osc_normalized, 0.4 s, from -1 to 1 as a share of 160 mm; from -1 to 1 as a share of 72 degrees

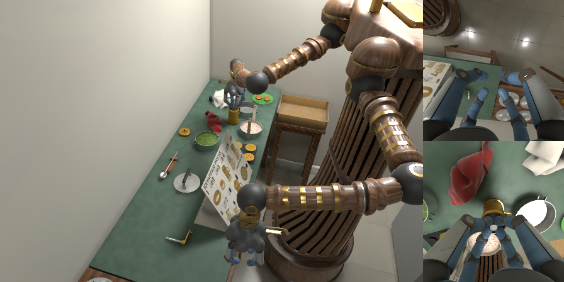R 535 -406 131, 0 -1 -100, -96 -29 0, 14, tips 0 -15 179, 16 0 179, 0 18 179, -17 0 179. L 498 720 304, 0 0 -100, -64 77 0, 40, tips 0 30 179, 29 0 179, 0 -30 179, -29 0 179. Base. Camera 575 1267 1246, 5 -76 -65, -100 -7 1

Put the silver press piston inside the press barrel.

[0.000, 0.000, 0.000, 0.000, 0.000, 0.000, 0.77, 0.000, -0.036, 0.002, 0.030, 0.000, 0.003, -0.001, 0.030, 0.002, -0.030, -0.001, 0.003, 0.000, 0.000, 0.000, 0.000, 0.000, 0.000, 0.59, 0.000, 0.000, 0.000, 0.000, 0.000, 0.000, 0.000, 0.000, 0.000, 0.000, 0.000, 0.000, 0.000, 0.000, 0.000]
